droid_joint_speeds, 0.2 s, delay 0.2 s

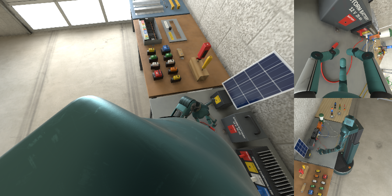R joints -6 1 113 -33 -80 134, 431 -148 63, -1 -85 -53, -87 -26 42, 23, tips 0 -20 153, 17 10 153, -17 10 153. Torso joints 646. Base. Head 41 64. Camera 76 41 720, 33 29 -90, 66 -75 0

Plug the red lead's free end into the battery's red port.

[0.09, 0.02, -0.32, 0.00, 0.28, 0.09, 0.86, 0.000, 0.000, 0.000, 0.000, 0.000, 0.000, 0.000, 0.000, 0.000, 0.000, 0.000, 0.000, 0.00, 0.00, 0.00]
